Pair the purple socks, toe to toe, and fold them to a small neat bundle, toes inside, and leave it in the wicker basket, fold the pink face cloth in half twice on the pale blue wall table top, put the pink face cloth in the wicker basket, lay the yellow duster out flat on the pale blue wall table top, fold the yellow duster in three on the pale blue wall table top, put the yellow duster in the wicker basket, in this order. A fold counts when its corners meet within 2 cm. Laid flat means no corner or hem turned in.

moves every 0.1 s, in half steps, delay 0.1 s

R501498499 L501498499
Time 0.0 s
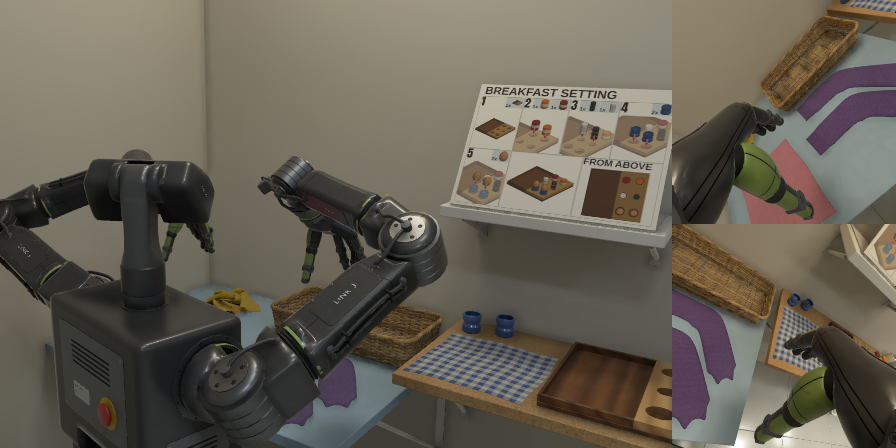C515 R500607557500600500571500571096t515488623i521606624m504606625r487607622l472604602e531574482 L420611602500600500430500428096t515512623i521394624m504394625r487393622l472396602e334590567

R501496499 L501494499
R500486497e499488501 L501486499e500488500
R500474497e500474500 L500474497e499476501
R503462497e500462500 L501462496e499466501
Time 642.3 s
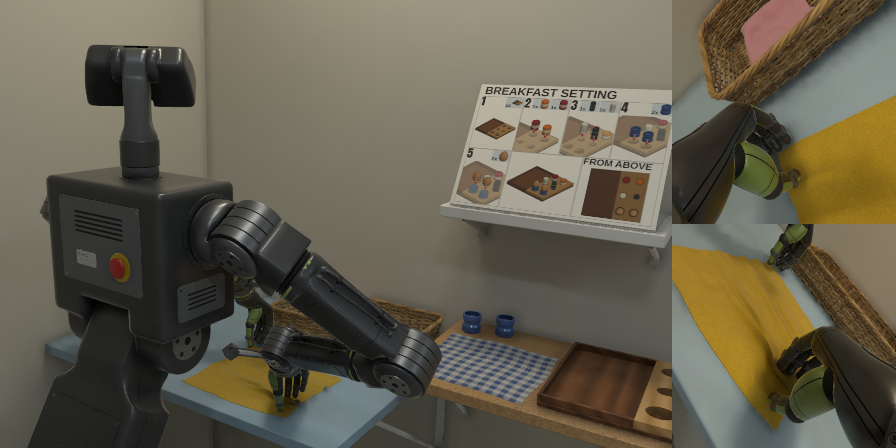C515 R476684570501599514505486599030t515525624i521570625m504570625r487570622l472572609e531623490 L455680641490598485446482417032t515476624i521428626m504431625r488430622l472428609e370608627

Rt501499500m500499500r500495500l500495500 L539472454501524499500
Rt501506499i500497500m500498500 L547482451501532499500
Rt501509498i500496499 L549488450501534499500e537494504
L551490450501534499500
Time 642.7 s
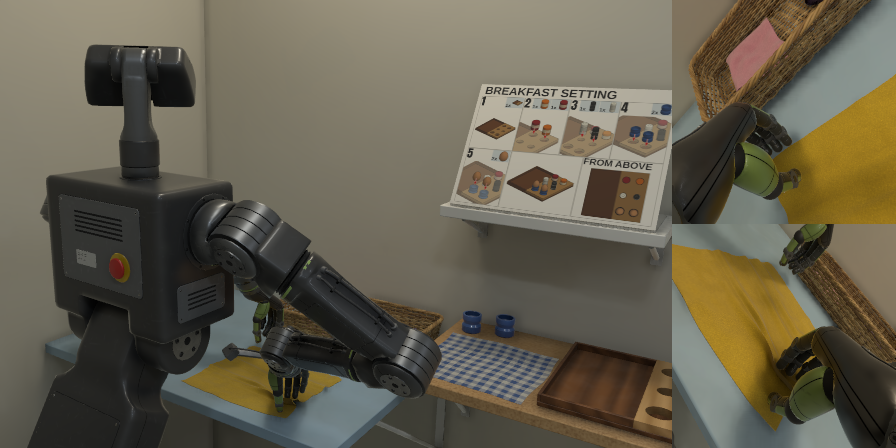C515 R476684570501599513505487599028t515526624i521569625m504569625r487567622l472568609e531623490 L462674632489599488433484428030t515476624i521431626m504431625r488430622l472428609e374608628

Rt500503500m500499500r500498500l500498500 L553490448501534499500
Rt500498502i500500501 L556492448500534497500
Rt499496502i500501501 L560496446500534497500
Rr500498500l501498500 L564498442500534497500
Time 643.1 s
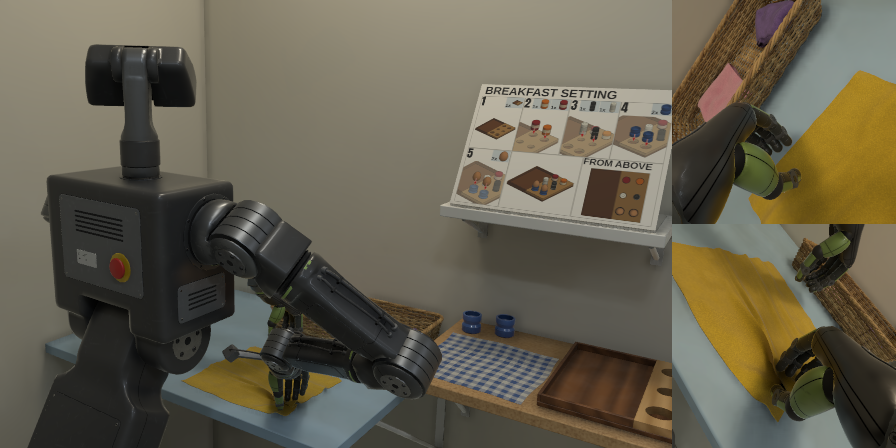C515 R476684569501599514505486599018t516534623i521566625m504567625r487564622l472566609e531623490 L476672619487599492414485451030t515476624i521431626m504431625r488430622l472428609e387608627

Ri500499500m500499500r500498500l501498500 L568500440501534499500e566500487
L568502443503532497500e569498484
Rt500495501r500499500l500499500 L555514455501526496500e554506482
Rr500499500 L535528467500518497500
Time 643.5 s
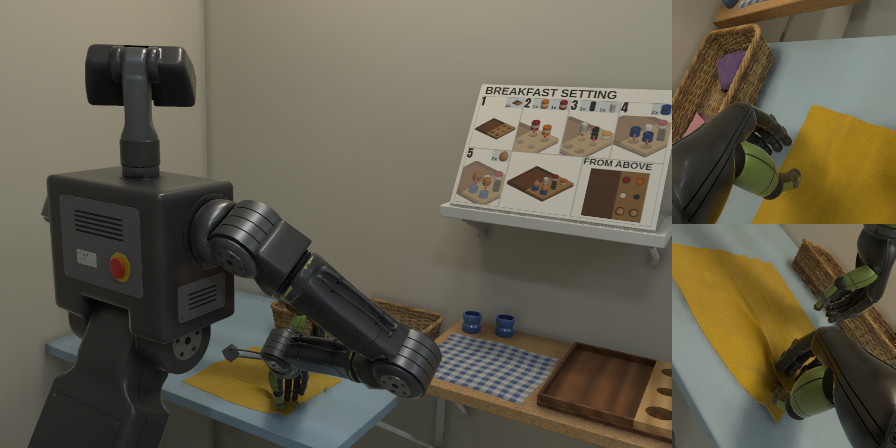C515 R476684569501599514505486599018t515533623i521566625m504566625r487562622l473564609e531623490 L489672608487599496405486471030t515476624i521431626m504431625r488430622l472428609e398608625

Rl500499500 L515534484
L501528496
L497516500
Ri500501500
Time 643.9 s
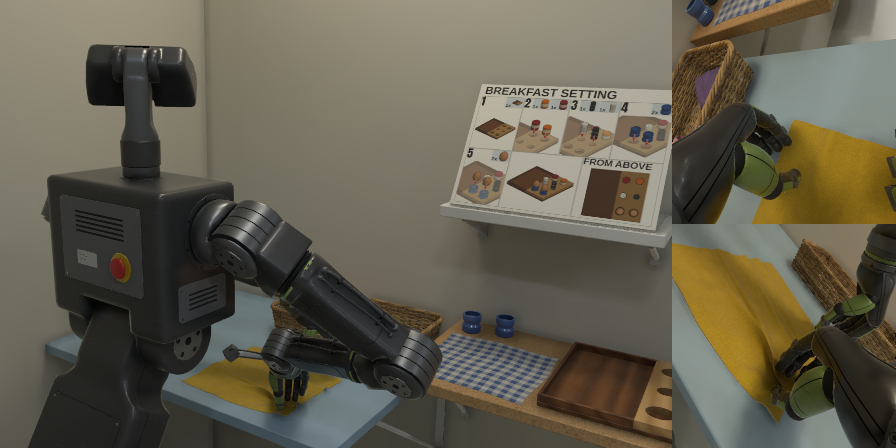C515 R476684569501599514505486599018t516533623i521566625m504566625r487561622l473563609e531623490 L494679604487599497403487479030t515476624i521431626m504431625r488430622l472428609e403611621

L497498500500500500500
L497498500
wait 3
L497498500
hold
L497498500
hold
hold
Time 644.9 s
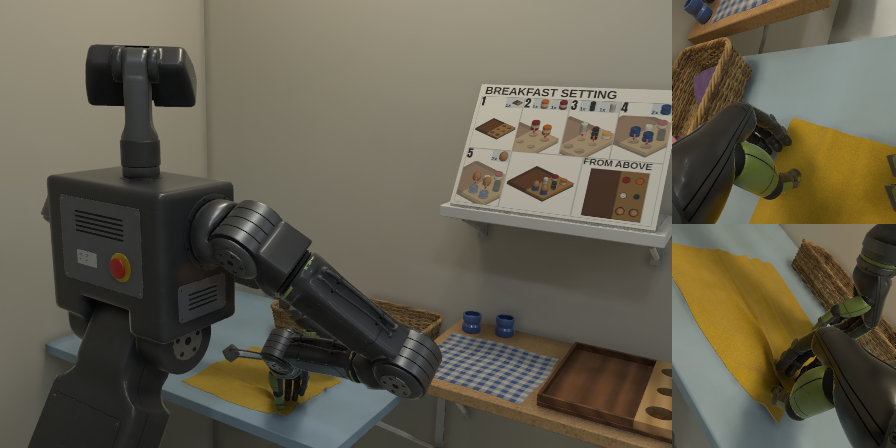C515 R476684569501599514505486599018t516533623i521567625m504566625r487561622l473563609e531623490 L494680604487599497403487479030t515476624i521431626m504431625r488430622l472428609e403611621

hold
L500504500
L500508500501502499500
L500508500
L499506499
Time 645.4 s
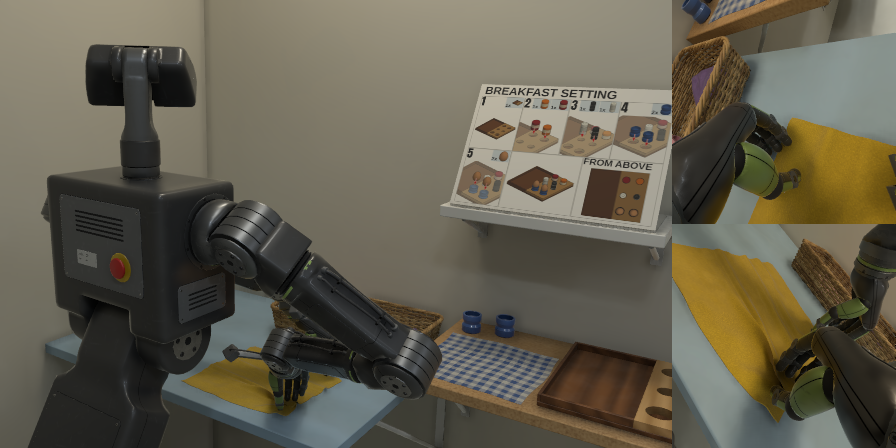C515 R476684569501599514505486599018t516533623i521567625m504566625r487561622l473563609e531623490 L494681604488599498403488480030t515476624i521431626m504431625r488430622l472428609e403612621

L499506499
L499504499
L497502500
L497502500
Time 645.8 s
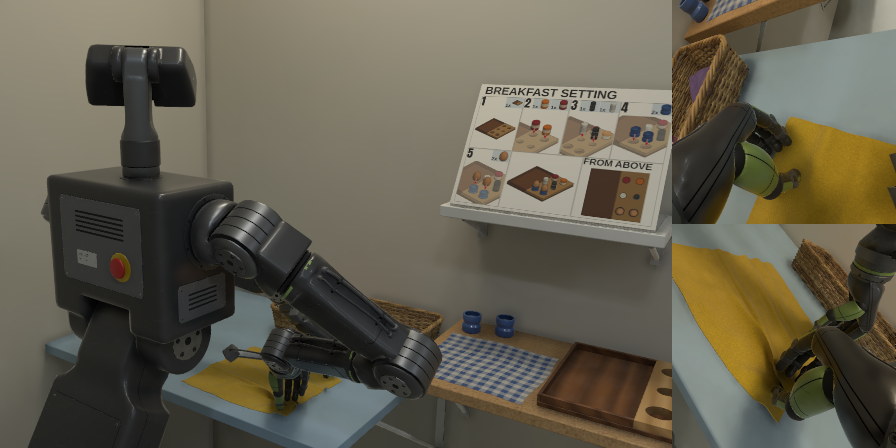C515 R476684569501599514505486599018t516533623i521567625m504566625r487561622l473563609e531623490 L494683604488599498403488480030t515476624i521431626m504431625r488430622l472428609e403613620

L497504500
L496504499
L496504499i500499500
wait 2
R497502497 L499502504
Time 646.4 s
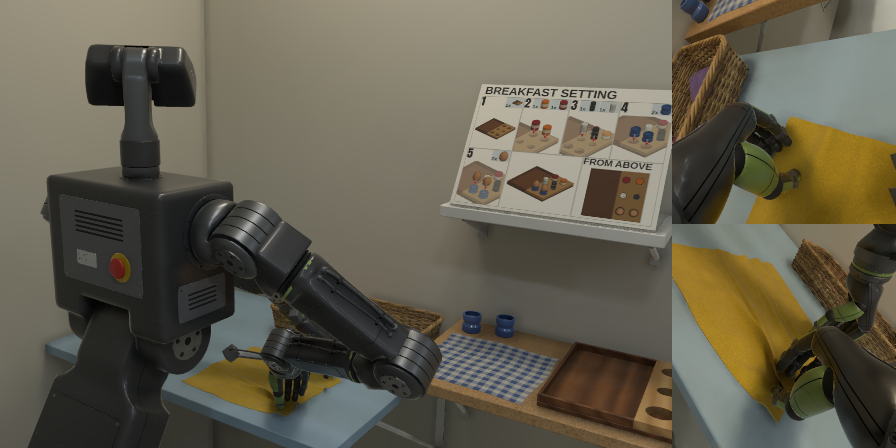C515 R476684569501599514505486599018t516533623i521567625m504566625r487561622l473563609e531623490 L494683604489599498403488480030t515476624i521432625m504431625r488430622l472428609e403613620

R497500494 L505500518500500500500i500498500
R495500493 L511500529
R494502492 L514502532
R492504490 L513502531m500499501
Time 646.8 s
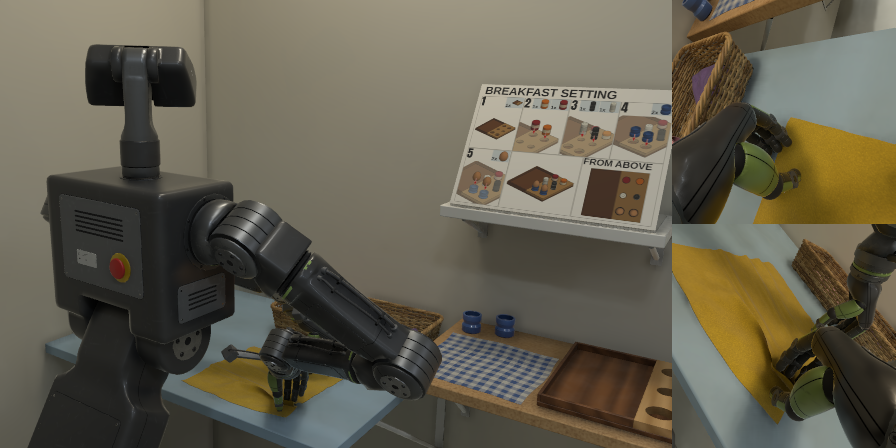C515 R475684569501599514505486599021t515532623i521568625m504566625r487561622l473563609e531623489 L496683608488599497403488480029t515476624i521433625m504432625r488430622l472428609e404612620

R492504490 L511502529i500496501m500498501
L508502521i500495502
R496504496 Li500494502
Li500493502m500498501
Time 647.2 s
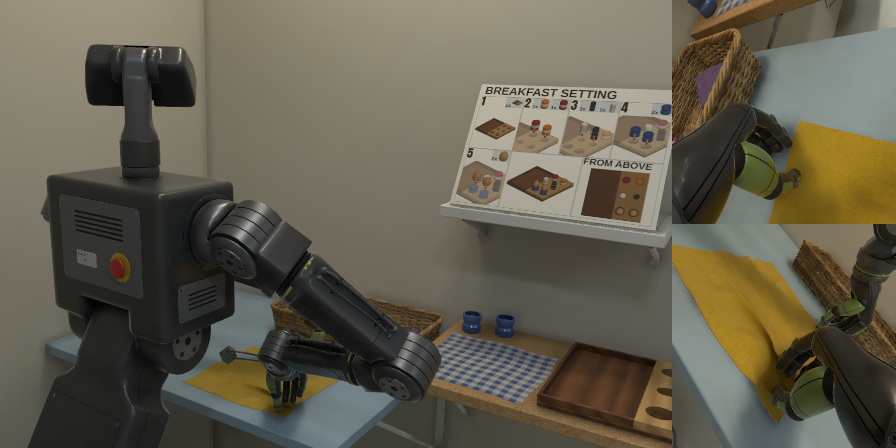C515 R475684568501599514505486599020t515532623i521570626m504566625r487561622l473563609e531623489 L499683612488599497403488480028t515476625i521435625m504432625r488430622l472428609e407612619

Li500491502
hold
R496500496506500500500 L497498503i500490501m500498500
R497494497518500501500 L496488502i499490501
R497490497528500499500 L496480499i499490501
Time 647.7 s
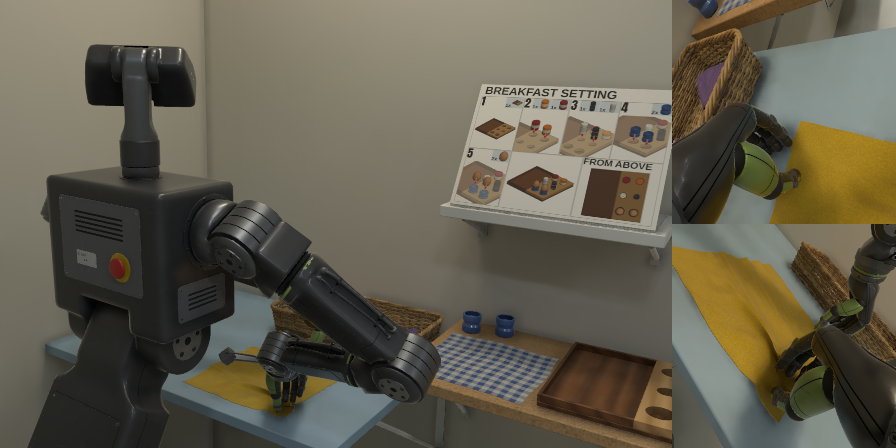C515 R475684567501598518505482598020t515532623i521568625m504566625r487561622l473563609e531623488 L499683613488599497403488480032t515476625i521429626m504430626r488430622l472428609e407611619

R499490499534500498500 L495474490i500502500m500501500
R497492500530500500500 L489476479500498503500i500506500
R497494500518500501500t500495500i500502500m500503500r500509500l500509500 L483480463500498506500
R497496500508500500500 L481492461500498506500i500503499
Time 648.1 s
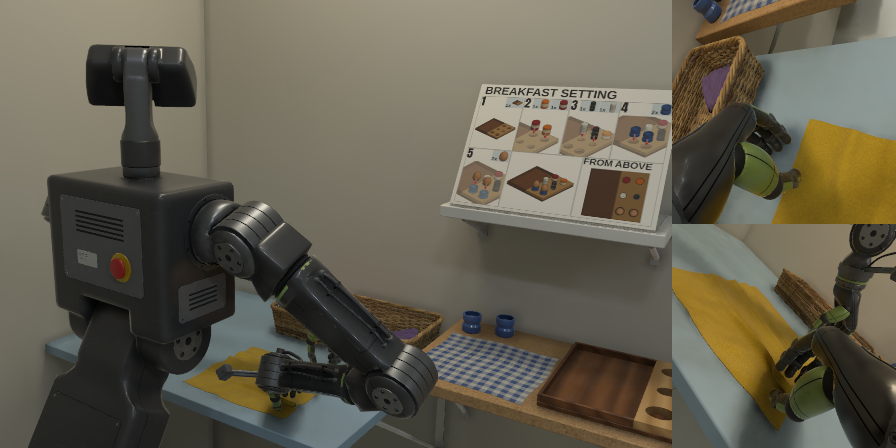C515 R475682568502592538505462592023t515529624i521567625m504566625r487561622l473563609e528625479 L497678610487599498403487479032t515476624i521429626m504430625r488430622l472428609e406610621

L486510474499498504500
L491516486
hold
hold
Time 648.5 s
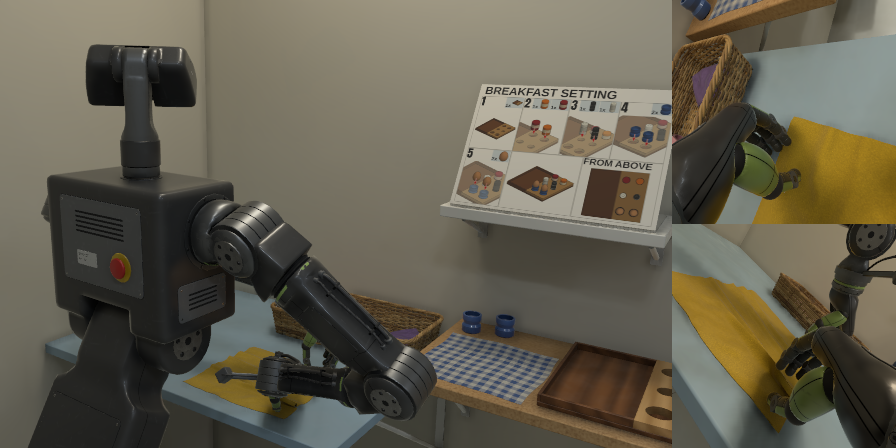C515 R475682568502592540505460591030t515524624i521569625m504569625r487570622l473572609e527625478 L495680605485599497404484478031t515476624i521431625m504430625r488430622l472428609e405611620

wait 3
R497500500
hold
hold
R497498500
hold
hold
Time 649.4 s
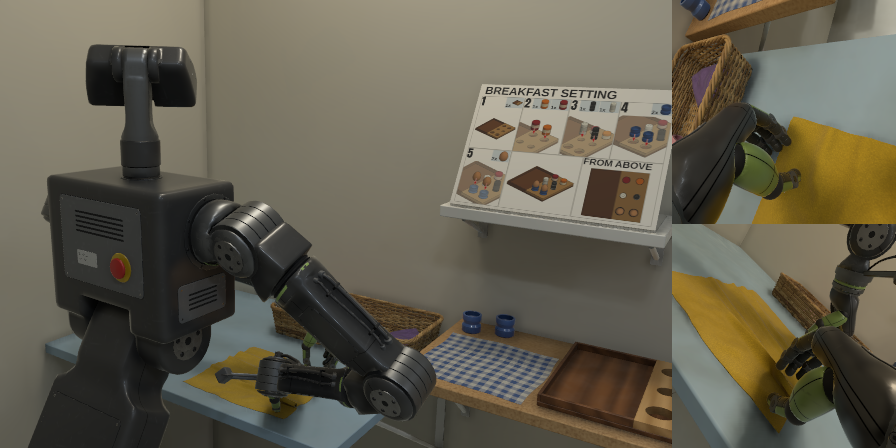C515 R474682568502592540505460591030t515524624i521569625m504569625r487570622l473572609e527625478 L495680605485599497404484478031t515476624i521431625m504430625r488430622l472428609e405611620

L499504499
L498508496500502500500
L498508496
L497506497
L497504497499500499500
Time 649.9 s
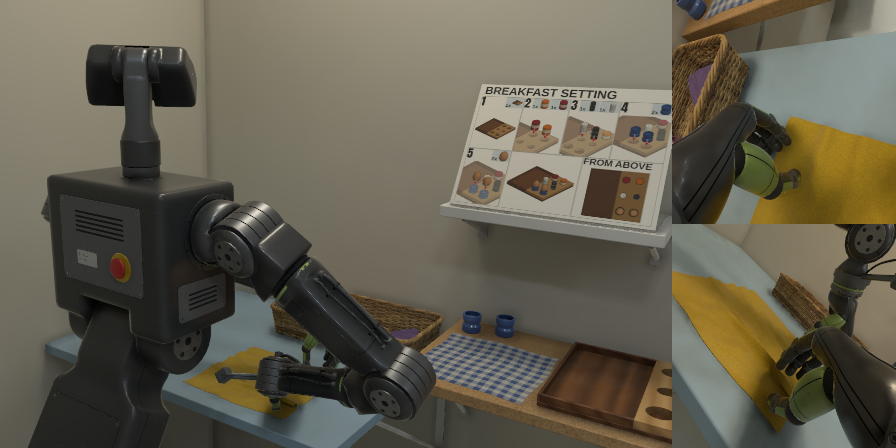C515 R474682568502592540505460591030t515524624i521569625m504569625r487570622l473572609e527625478 L495682604484599497403484479031t515476624i521431625m504430625r488430622l472428609e405612620

L496504499
L497504500
L497504500
L496504499
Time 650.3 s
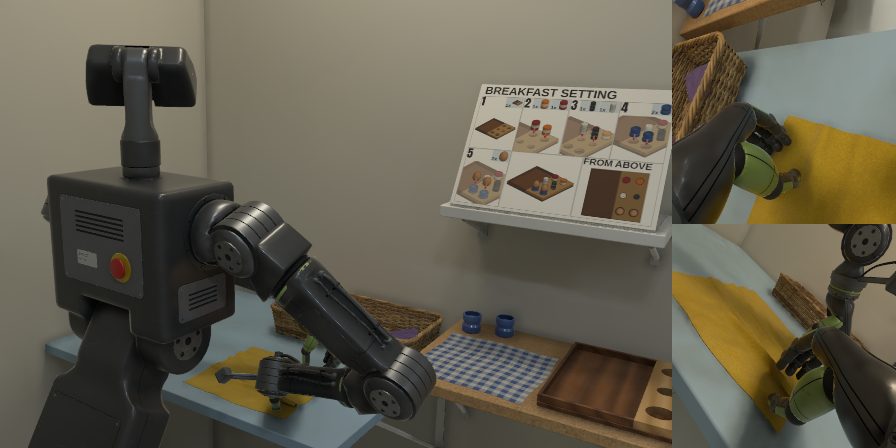C515 R474682568502592540505460591030t515524624i521569625m504569625r487570622l473572609e527625478 L495683604485599497403485479030t515476624i521431625m504431625r488430622l472428609e405613619

L496504499
hold
Li501499501
hold
Lm500498501
Li500498501
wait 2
R497500500 Li500497501
R497502500
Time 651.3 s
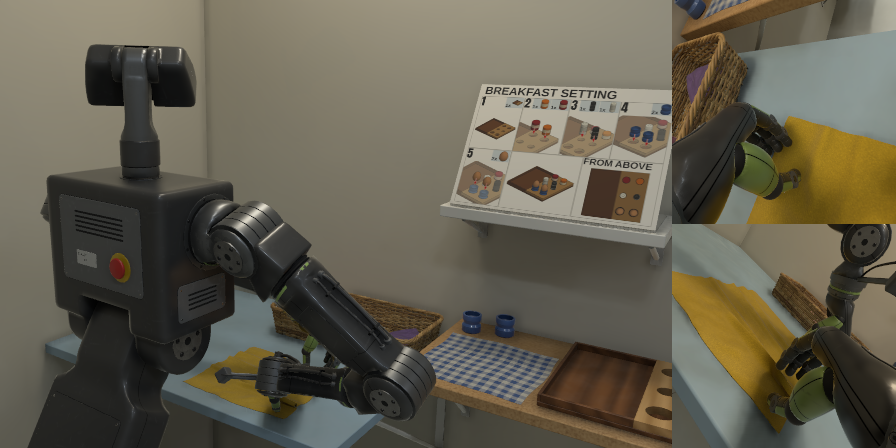C515 R474682569502592540505460591030t515524624i521569625m504569625r487570622l473572609e527625478 L495683604486599497403485479030t515476625i521432626m504431625r488430622l472428609e405613619

R499502501t500500501 Li500497500
R499504501 Li500496500
hold
Lm500498500
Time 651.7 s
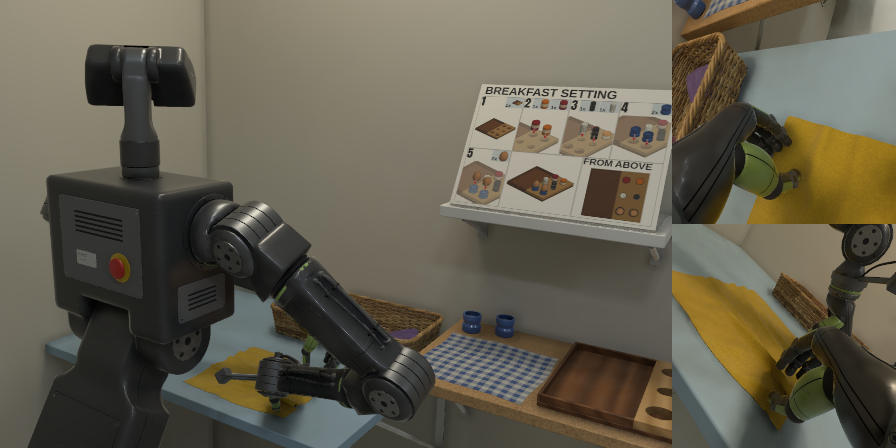C515 R474683569502592540505460591027t515527624i521569625m504569625r487570622l473572609e527626478 L495683604486599497403485479030t515476625i521431625m504430625r488430622l472428609e405613619

Rt499496501
hold
Rt499495501
hold
R499502499t500495501 L496504502
R499500499t500494501 L501502511
R500498500 L507500525m500499501
R500500500 L510502531i500496501
R499502501t499495500 L510502531
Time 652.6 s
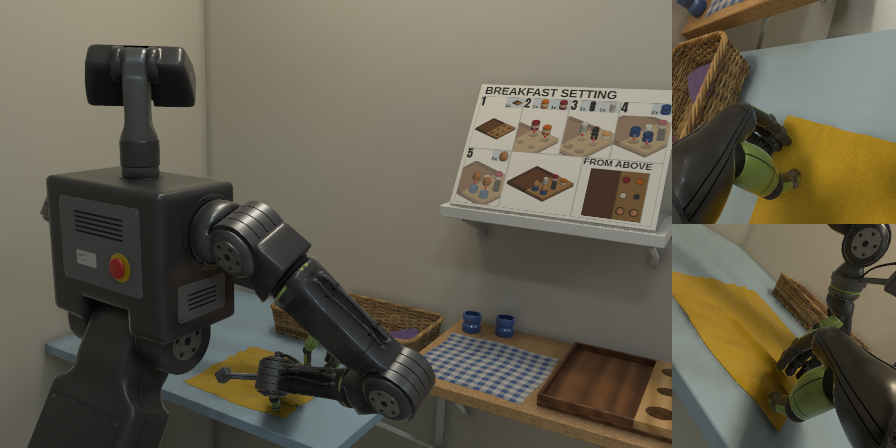C515 R474682569502592540505460592029t515525625i521569625m504569625r487570622l473572609e527625478 L496683607485599496403485479031t515476625i521431625m504430625r488430622l472428609e406613619

R497504500t499495500 L508504529m499499501
L505504527
L502504518
Li500497501
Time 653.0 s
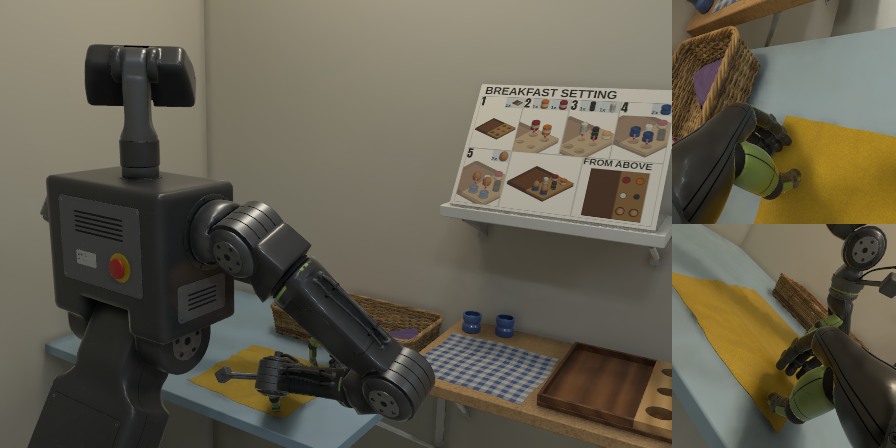C515 R474682569502592540505460591030t515524624i521569625m504569625r487570622l473572609e527626479 L499683613485599496403485480030t515476625i521430625m504431625r488430622l472428609e408612619

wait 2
Lm501499501
R499494499t500487500i500508500m500508500r500507500l500508500 L494494500t500507500i501488500m501490500r500493500l500492500
R499482499t500485500 L494474497i501487500m501488500
R499472499t500487500 L487458496501496499500i500488499r500494500l500494500
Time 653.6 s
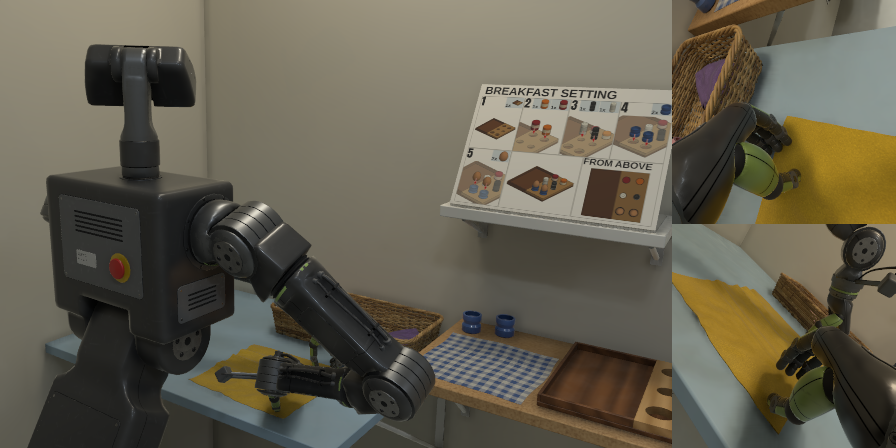C515 R474682569502592540505460592034t515522624i521571625m504571625r487571622l473573609e527625478 L499683613485599496403484480034t515477625i521428626m504429626r488429622l472426609e408611619

R499472499t500498500 L469458496503492497500i499500500m500499500
R500478497t500505500 L443468497501484496500i499504500m500503500
R501486499t500506500 L421476501504474493500i500505500
R503490500 L407484501505470491500
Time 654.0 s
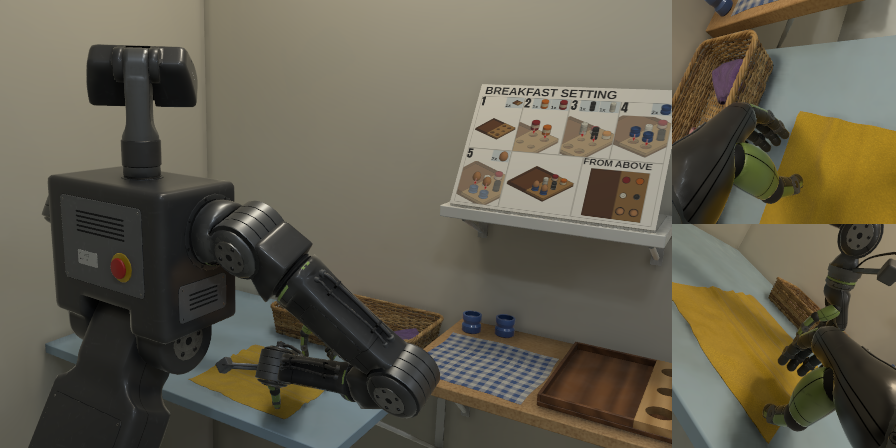C515 R475677569502592540505460592049t515513624i521577625m504577625r487577622l473579609e529623478 L490674614488599497405488470046t515483624i521421626m504422626r488423622l472420609e395610625

R506492500t500502500 L402486500505468491500e406506511
R507492501497504500500 L401488499504468493500i500501500
R509490505493510502500t500501500 L402490497504468493500
R512490511489516503500 L406494496503470494500
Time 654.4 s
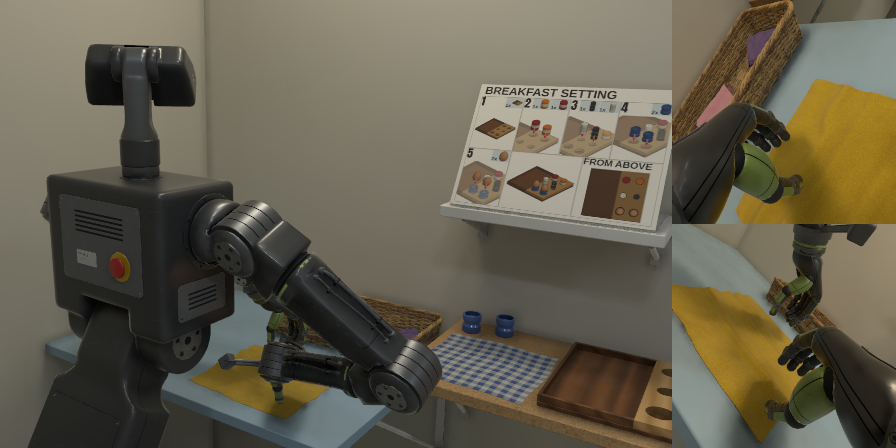C515 R476675569502592539506461592046t515516624i521577625m504577625r487577622l473579609e529622478 L472671615496600499414496450045t515483624i521423625m504423626r488423622l472420609e379611626

R513492515485524505500 L418496495503472497500
R512494516480526507500 L432500495503476500500
R512494516479528505500 L443502494503482500500
R514494518479528505500e492518550 L450502492500484500500e463498493
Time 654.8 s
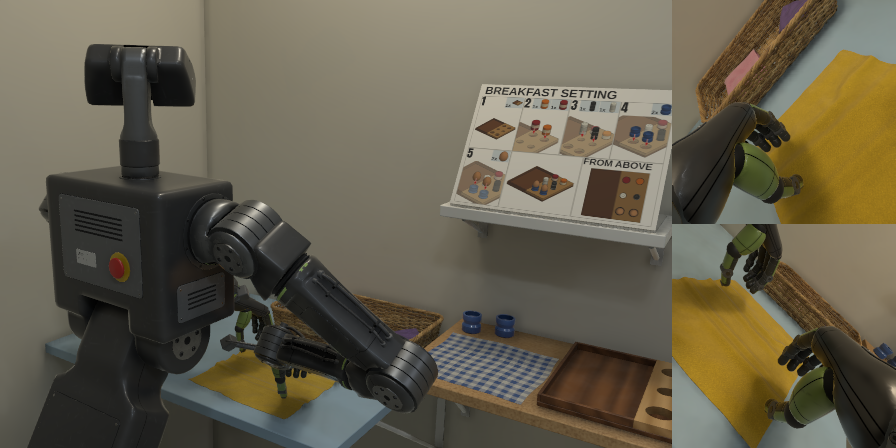C515 R479674572503596528523472593046t515516624i521577625m504577625r487577622l473579609e528625483 L454670614500600501426501433045t515483625i521423625m504423626r488423622l472420609e363613624

R512494516480528507500 L451502491500484500500e469496493
R512494516480526507500 L453504492501486501500
R512494516479526505500 L453502492501486501500
R513502515480526504500 L457510493500486500500
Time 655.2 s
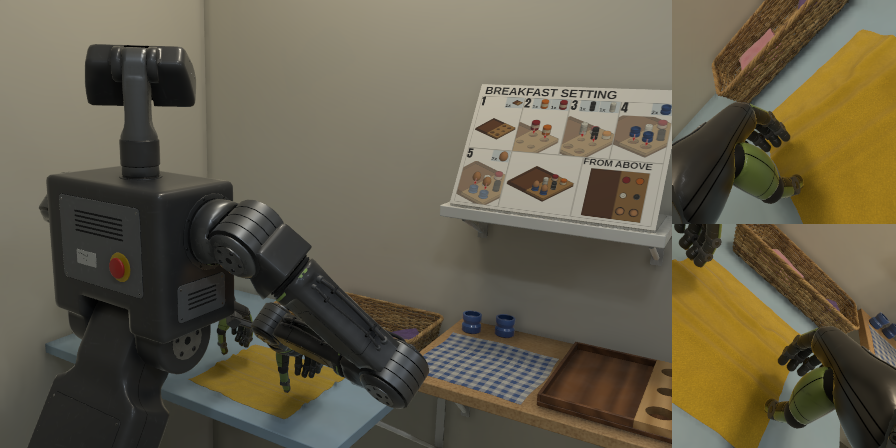C515 R482673575503599512543488589046t515516624i521577625m504577625r487577622l473579609e526629494 L444671614500600502435502424045t515483625i521423625m504423626r488423622l472420609e355613622

R510516512483522504500 L464522495501488499500
R508526510489516503500 L474532496500492500500
R504530504 L487534496
R501526499 L497526497
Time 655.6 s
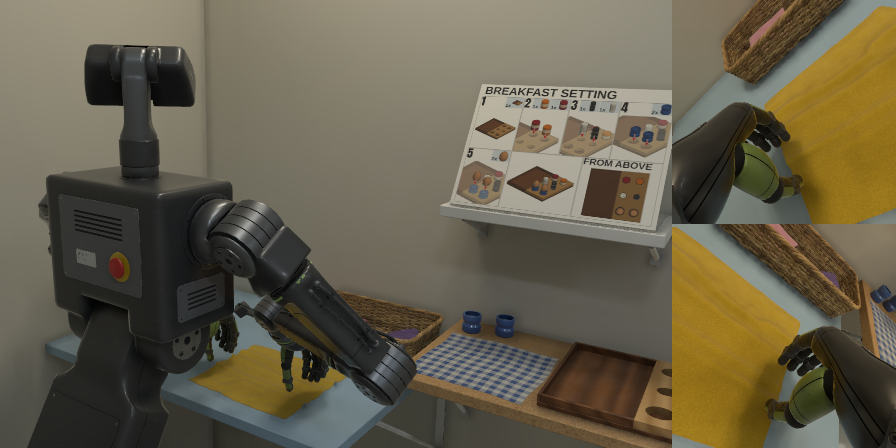C515 R485678578500600499558501581046t515516624i521577625m504577625r487577622l473579609e522633501 L435677613501600502442502418045t515483625i521423625m504423626r488423622l472420609e349615618

R500512497
hold
hold
hold
hold
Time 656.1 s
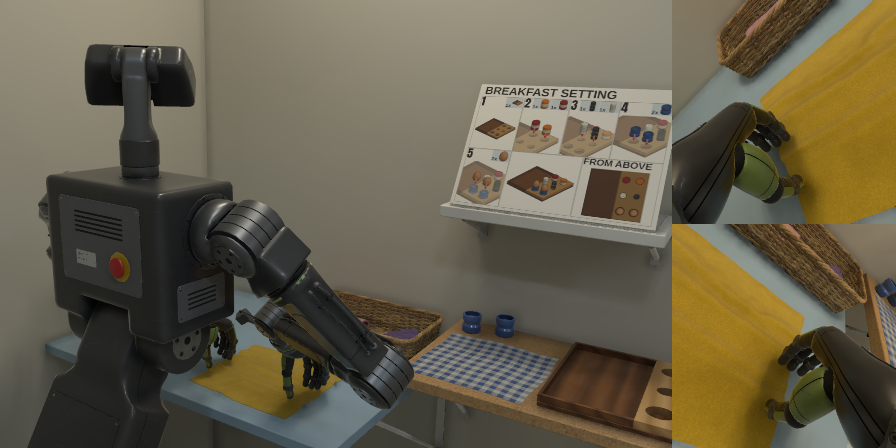C515 R485680578500600499558500581046t515516624i521577625m504577625r487577622l473579609e522633500 L435679613501600502442502419045t515483625i521423625m504423626r488423622l472420609e349615618

R500498497 L501498499
L503498497
hold
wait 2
R501502496 L499504499
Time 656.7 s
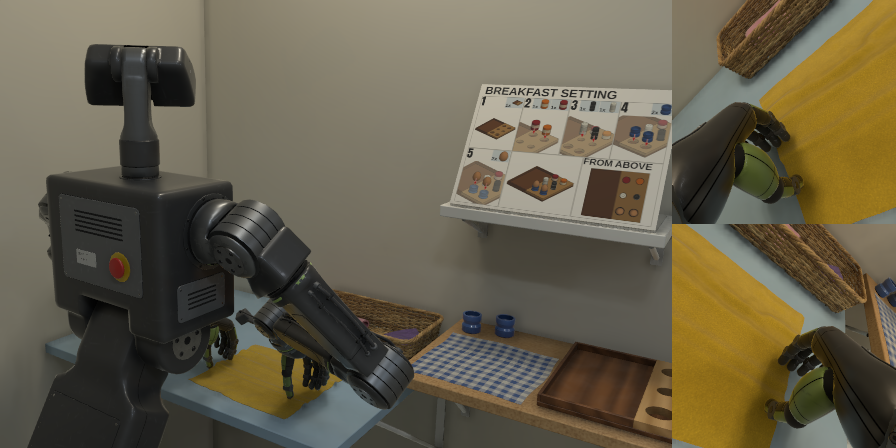C515 R485680578500600499558500581046t515516624i521577625m504577625r487577622l473579609e522633500 L436679613501600502442502419045t515483625i521423625m504423626r488423622l472420609e349616618

R503512494 L500512500501500499500
R503516494 L500516500
R501514496501500501500 L500514500
R500510497 L500510500
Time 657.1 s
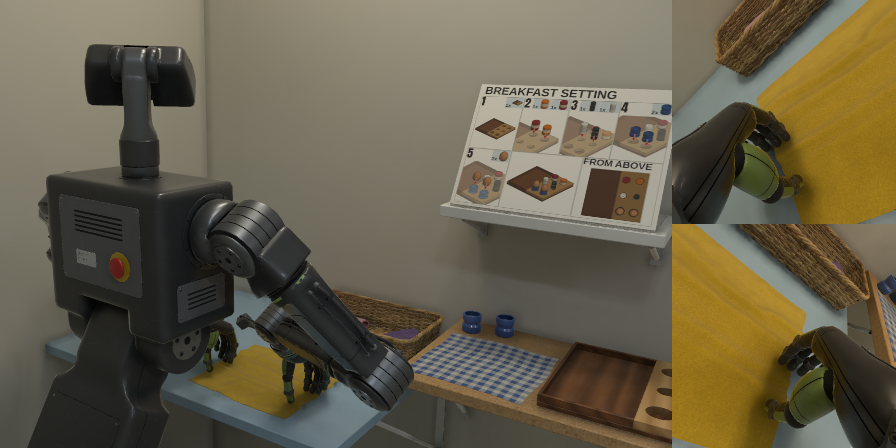C515 R485683577500600500558500581046t515516624i521577625m504577625r487577622l473579609e522633499 L436682613501600502442502419045t515483625i521423625m504423626r488423622l472420609e349617617

R499506499 L500506500
R499504499 L501504499
R500504500 L500504497
R501506499 L499504499
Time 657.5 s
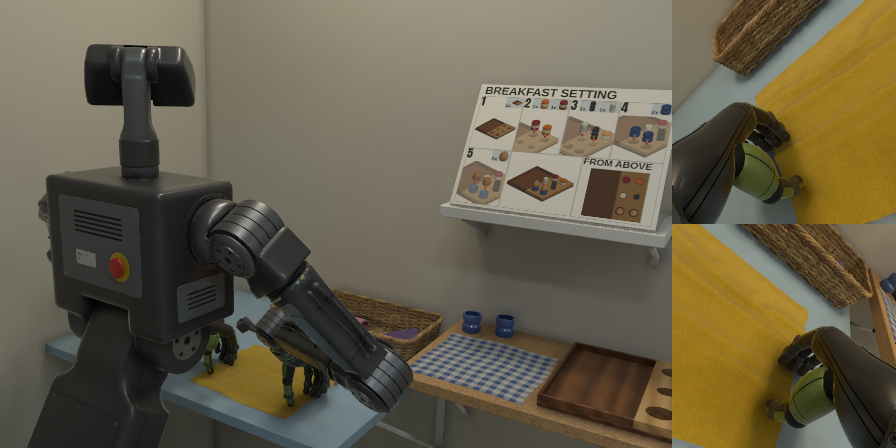C515 R485685577500600500558500581045t515516624i521577625m504577625r487577622l473579609e521634498 L436683613501600502442503419045t514484624i521423625m504423626r488423622l472420609e349617617

hold
R500504497 Lm499500499
Rm499500501
Rt500501500
Rm499501501 L499504499
Rm500501501 Lt501499500m500500501
Rt501502500
hold
Rm500502501 Lt502499500m501500500
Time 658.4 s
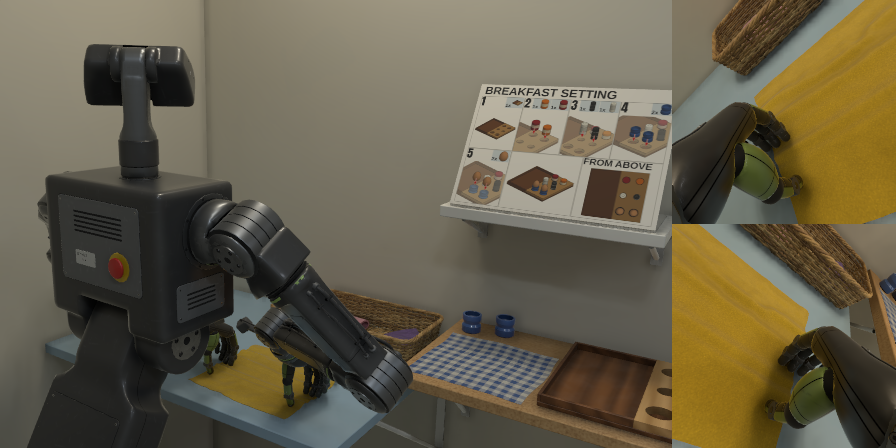C515 R485685577500600500558500581045t515517624i521577625m504576625r487577622l473579609e521634498 L436683613501600502442502419045t515483624i521423625m504424625r488423622l472420609e349617617

L499504499500500500500
L499504499497500503500
Lm500499500
L499504499499500501500
hold
